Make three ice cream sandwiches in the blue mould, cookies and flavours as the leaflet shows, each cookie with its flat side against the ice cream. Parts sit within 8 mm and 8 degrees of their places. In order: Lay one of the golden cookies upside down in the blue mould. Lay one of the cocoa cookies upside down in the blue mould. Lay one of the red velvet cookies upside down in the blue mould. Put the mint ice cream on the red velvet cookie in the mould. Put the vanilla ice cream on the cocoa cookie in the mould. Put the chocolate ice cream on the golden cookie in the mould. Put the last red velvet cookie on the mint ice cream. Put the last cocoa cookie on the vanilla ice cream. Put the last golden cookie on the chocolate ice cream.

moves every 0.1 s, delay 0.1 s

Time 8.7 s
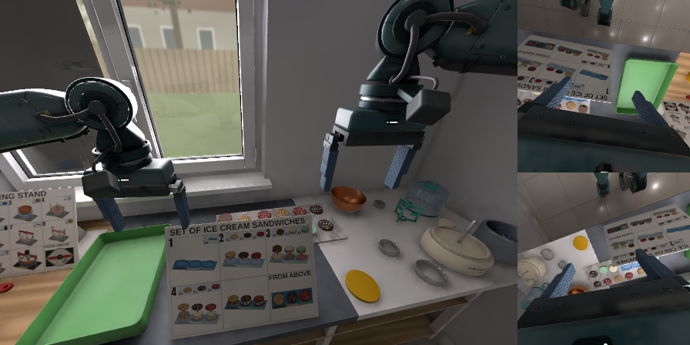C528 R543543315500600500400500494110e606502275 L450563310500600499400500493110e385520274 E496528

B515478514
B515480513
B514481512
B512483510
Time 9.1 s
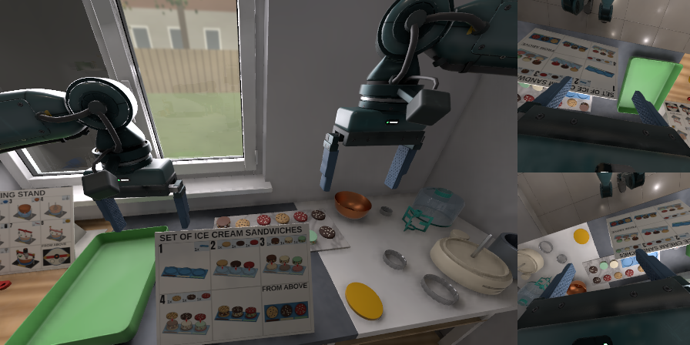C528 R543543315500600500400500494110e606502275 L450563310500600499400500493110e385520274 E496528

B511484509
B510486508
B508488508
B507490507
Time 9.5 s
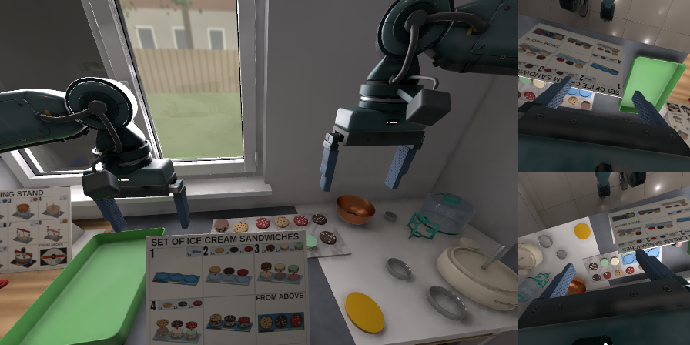C528 R543543315500600500400500494110e606502275 L450563310500600499400500493110e385520274 E496528

B506491506
B505493504
B504495503
B503497502
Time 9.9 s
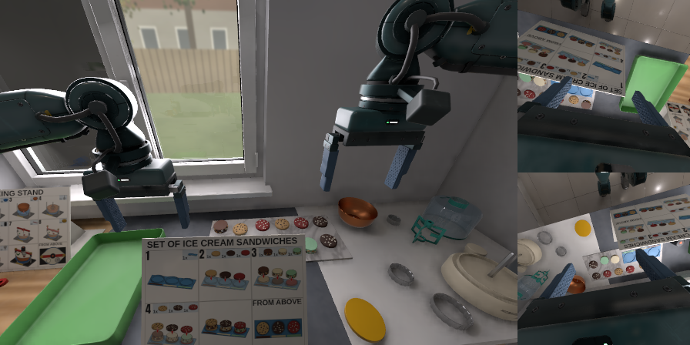C528 R543543315500600500400500494110e606502274 L450563310500600499400500493110e385520274 E496528

B501498501
hold
hold
hold
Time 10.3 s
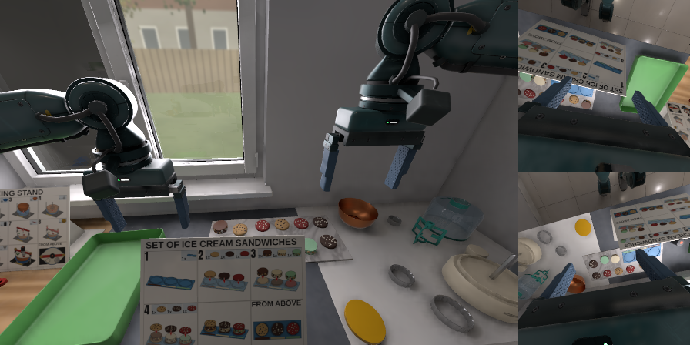C528 R543543315500600500400500494110e606502275 L450563310500600499400500493110e385520274 E496528

hold
B500499500
B502494501
B506486503
B509480504
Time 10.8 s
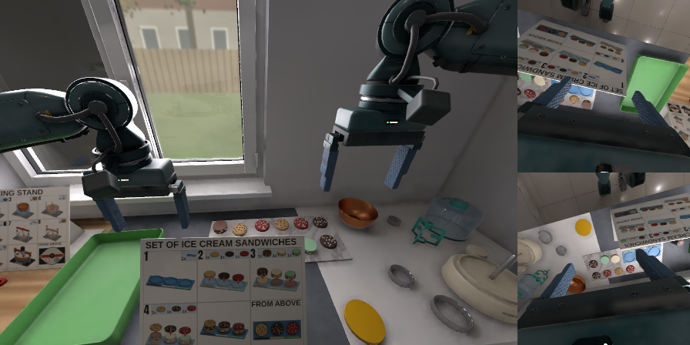C528 R543543315500600500400500494110e607502275 L450563310500600499400500493110e385520274 E496528

B509480504
B507485503
B503493501
hold
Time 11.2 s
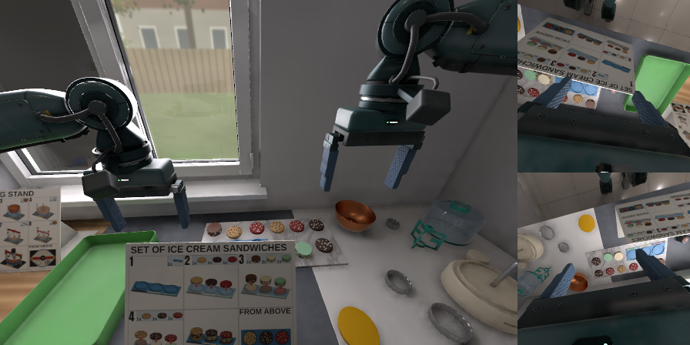C528 R543543315500600500400500494110e606502275 L449563310499600499400499493110e385520274 E496528

hold
hold
hold
hold
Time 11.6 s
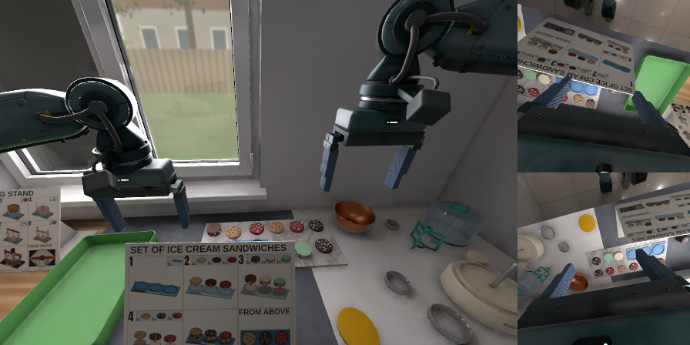C528 R543543315500600500400500494110e606502275 L450563310500600499400500493110e385520274 E496528

hold
R499502502500503501497 L500500500500500500497
R499505505499507502500
R498509508498512504500 L500500500500500500497
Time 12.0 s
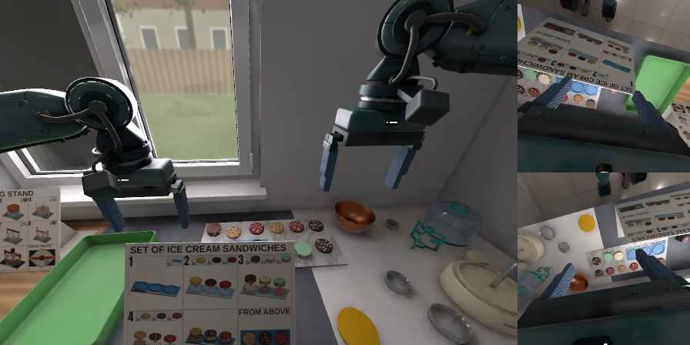C528 R543543315499600500400499495110e606502275 L450563310500600499400500493107e385520274 E496528

R497513512498518506497
R495520518498524508500 L500500500500500500497
R493526523497528509497e502509506
R492531528497529510500e501509508 L500500500500500500497
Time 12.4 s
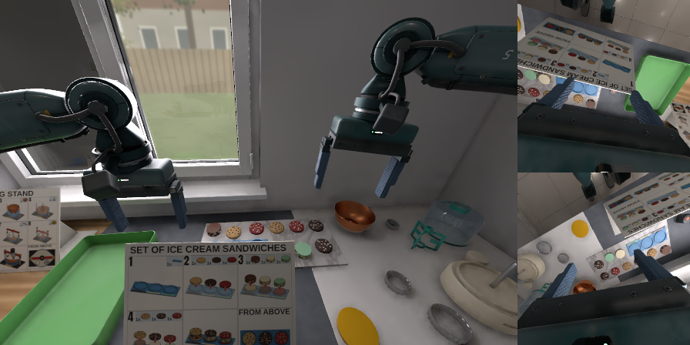C528 R541551322489599498404490527101e607506278 L450563310500600499400500493101e385520274 E496528

R491534531497529510497e500511511 L500500500
R491537534497529509500 L500500500500500500497
R491539535497528509497
R490540536498527509500 L500500500500500500497
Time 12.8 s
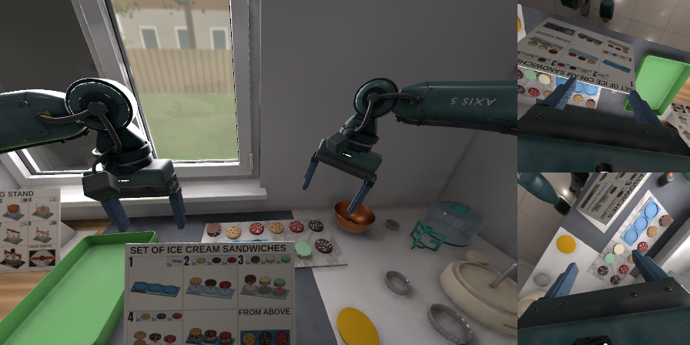C528 R538567336475597501428480566095e606512284 L450563310500600499400500493095e385520274 E496528

R490541537498526508497
R489541538498526508500e487514519 L500500500500500500497
R489542538498525509497e486515519
R490541538498525508500e486519520 L500500501500500500497
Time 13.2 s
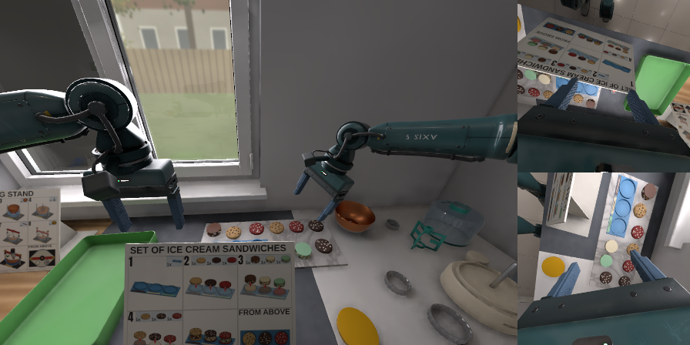C528 R534583350466594508458477588092e603516290 L450563310500600499400500493089e385520274 E496528

R490541538498525508497e487527521
R489542538498525508500e485529520 L500500500500500500497
R489542537498526508497
R490542537498527508500 L499500500500500500497
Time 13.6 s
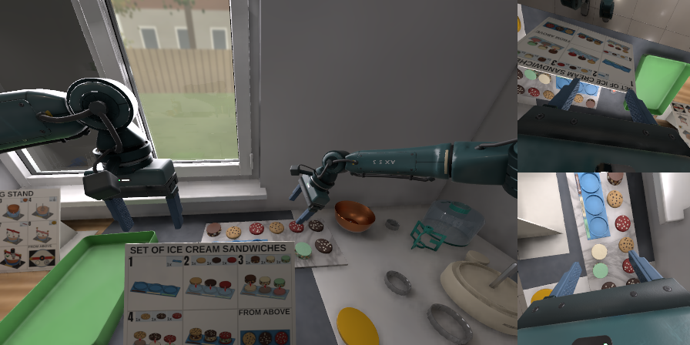C528 R530601366460590519497478598086e596527299 L450563310500600499400500493083e385520274 E496528

R490541537498527509497
R490540536498527509500
R490539534498528509500
R491537532498530509500
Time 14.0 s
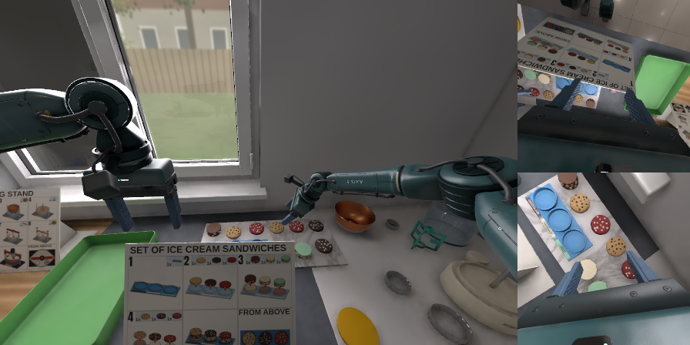C528 R526620382459585532538484591080e585540307 L449563310499600500400499493080e385520274 E496528

R492535529497530509500
R493529524498526508500
R494523519499521507500e477524503
R496516514499514505500e484521500
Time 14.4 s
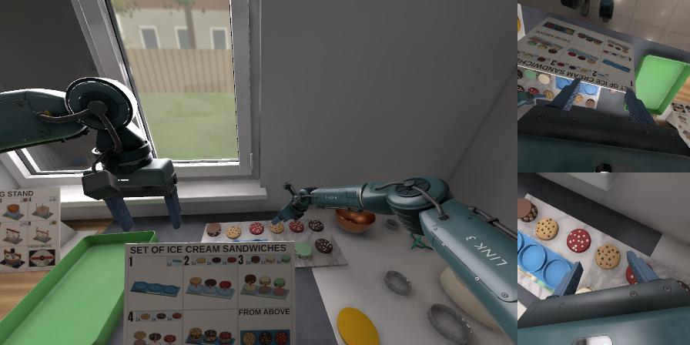C528 R522635394465582545574496567080e572551311 L449563310499600500400499493080e385520274 E496528

R498513509499508502500e488518499
R498507505
R499503502
R499501500
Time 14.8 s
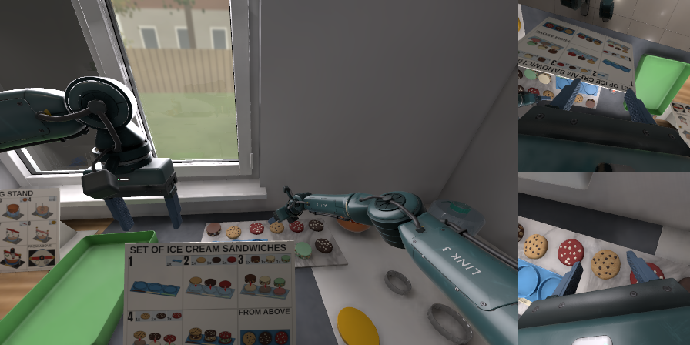C528 R521640398468581549583500556080e566559311 L449563310500600499400499493080e385520274 E496528

hold
R500500500
hold
hold
R498512501
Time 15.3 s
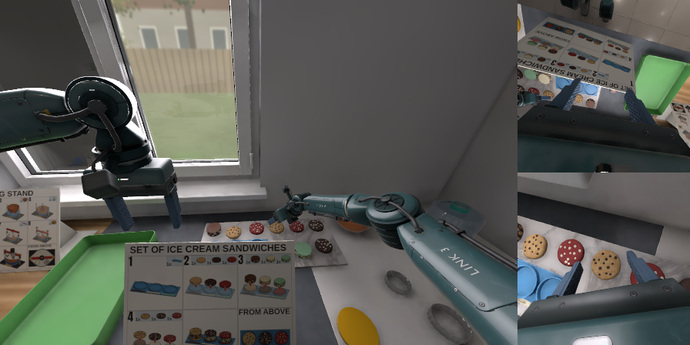C528 R521641398468581549583500556080e566559311 L449563310500600499400500493080e385520274 E496528

R497522501
R497523500
R499515500
R500508500
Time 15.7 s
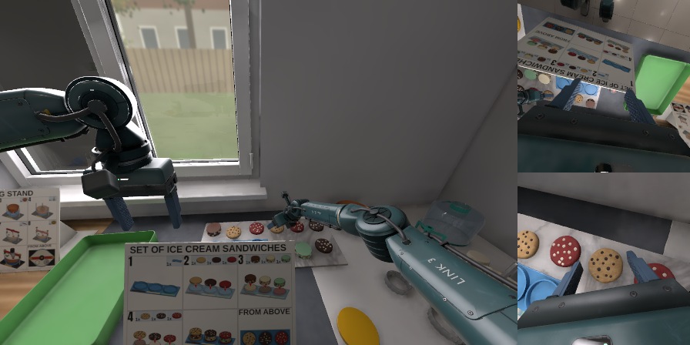C528 R520648398468581548583500556080e562566310 L449563310500600499400499493080e385520274 E496528

R500503500
hold
hold
R501503501
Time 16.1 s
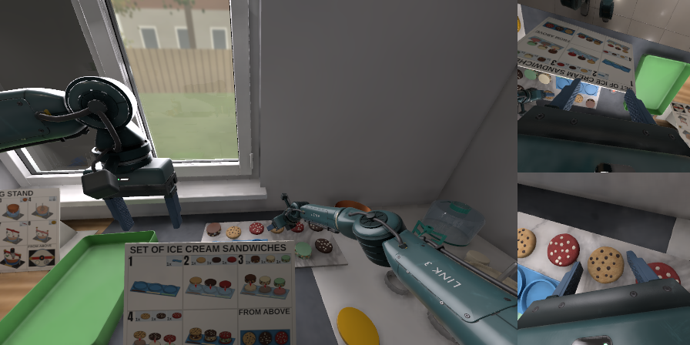C528 R520650398468581549583500556080e560569310 L449563310500600499400500493080e385520274 E496528

R501506501500500501497
R500506500
R499503499500500500497
R499501499500500500497
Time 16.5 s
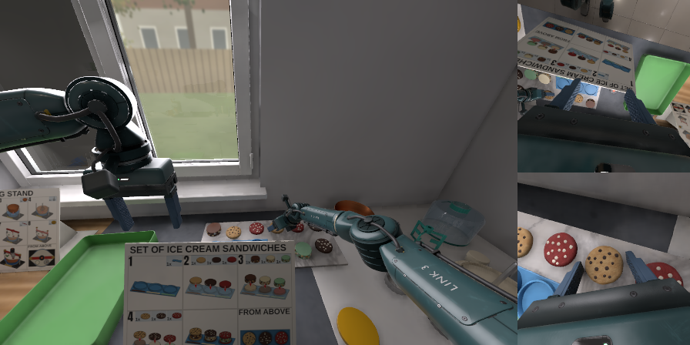C528 R520652398467581549583500556075e559571309 L449563310500600499400499493080e385520274 E496528

R500500500500500500497
R501500501500501500497
R500500500500500500497
R500500500500500500497
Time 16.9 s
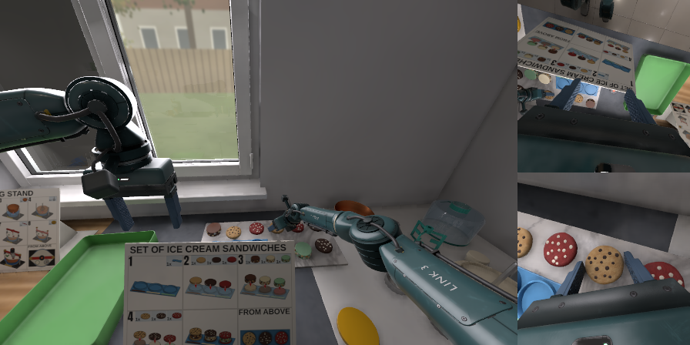C528 R520652398467581549583500556069e559571309 L449563310500600499400500493080e385520274 E496528

R500500500500500500496
R500499500 L501500500
R499494500 L503500501499499497500
R500488500500500501500 L505500502499498494500
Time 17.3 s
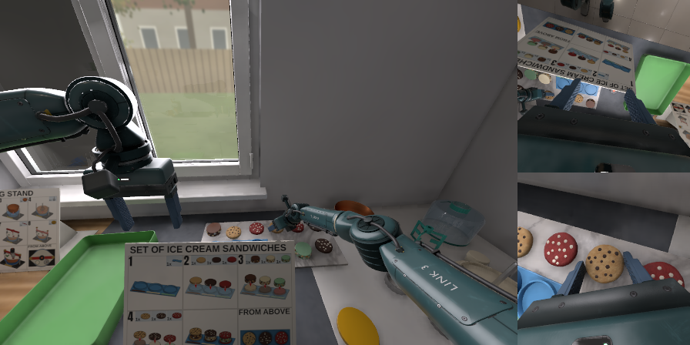C528 R520652398467581549583500556068e559571309 L450563310500600499400500493080e385520274 E496528

R501480496499499506500 L509500504498496490500
R503474491498499513500 L515500506497494485500
R505467484497498521500 L524499509496493481500
R505462478496496527500 L531499512496492478500
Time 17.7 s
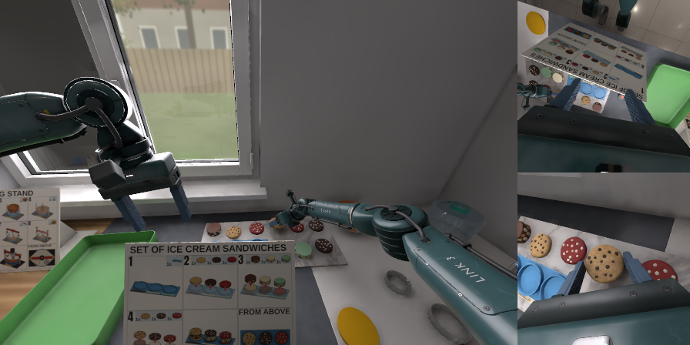C528 R521642396456577547582513556068e569565310 L455563313519598496403518486080e384523274 E496528

R507456474496496529500 L537499514496492477500e501510506
R508452472497497529500 L539499515496492478500e504510509
R509450469497497528500 L541499516496492479500
R509450467496496527500 L543499517496493479500
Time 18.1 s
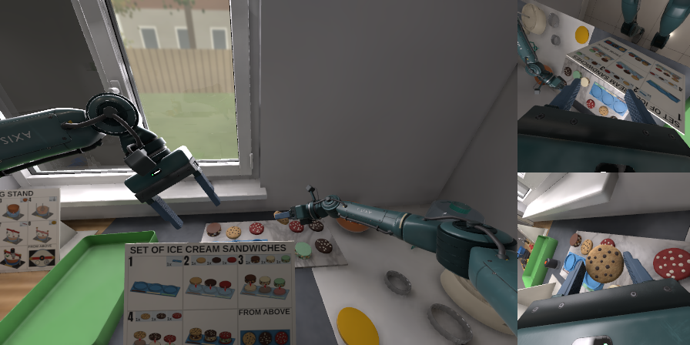C528 R524621382423551540564551557068e598568297 L474563320554584494419550470080e385530279 E496528

R509449467497496526500 L543499518496493479500
R509449466497496525500 L543499517497492480500
R509450465497496526500 L543499517497492480500e513515515
R508450465496497526500 L543499517496493480500
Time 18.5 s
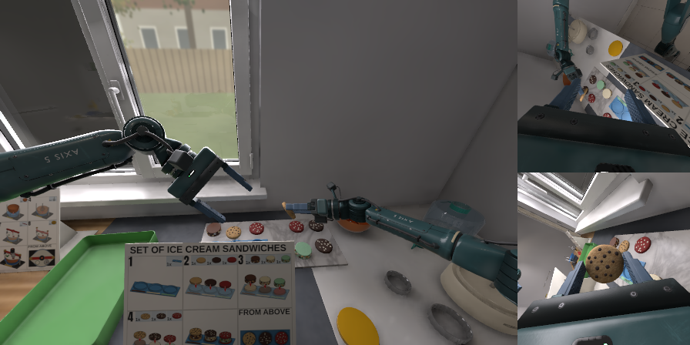C528 R528601370409524535541571557068e609570287 L491562326574567497438567460080e389536284 E496528

R508451465496497527500 L543500517496493480500
R507451465496496528500e515506474 L542500516497492479500
R506453467496496529500 L540500515497492478500
R505456469496496529500 L537500514496492478500
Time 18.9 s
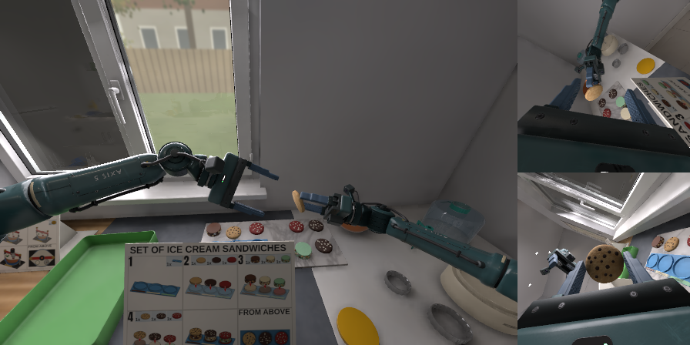C528 R531580355405488531507585553068e618573274 L509562334591541503466580450080e395545290 E496528

R504465475497496527500 L531501512496492480500
R503474481497497523500 L526501509497493483500
R500482486498498516500 L519501506499496488500
R499488491499499509500 L513500504499498494500
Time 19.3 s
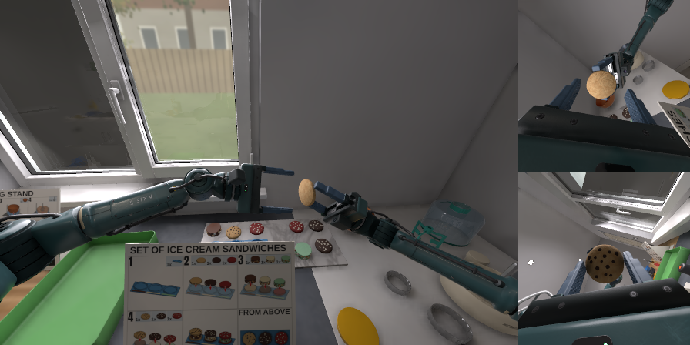C528 R532566345414456528473584548068e619578267 L522562338598515511494582443080e403560294 E496528

R498494495 L507500502
R498498498 L503501501
R499499499500500501500 L501501501
R499499500
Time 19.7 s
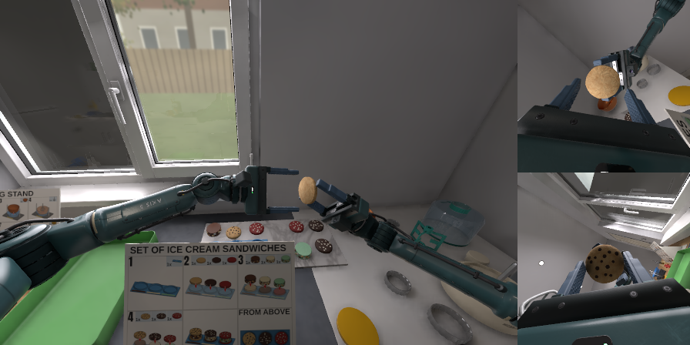C528 R532564343417452528469582548068e619580266 L525562339599512512498582443080e406563295 E496528

hold
hold
hold
L502498499
L505497498
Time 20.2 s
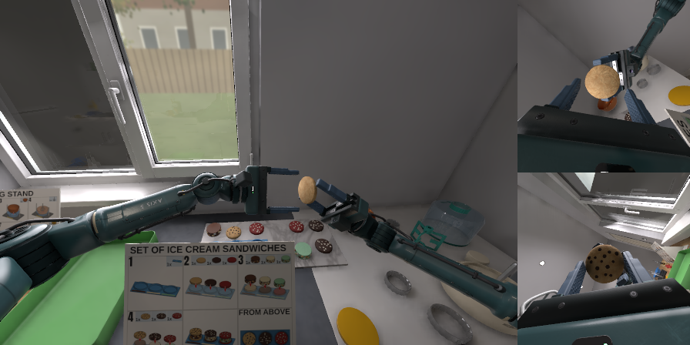C528 R531564343417452528468582548068e619580266 L525562339599512512497582443080e406563295 E496528

L509498499
L512501501
L513502503
L512502503500500499497
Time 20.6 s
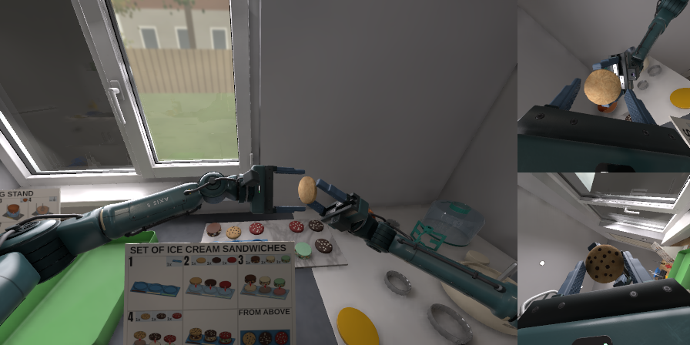C528 R531564343417452528468582548068e619580266 L530562340599512512497582443080e410562297 E496528

L507502503
L503501501
L501500500500500500497
hold
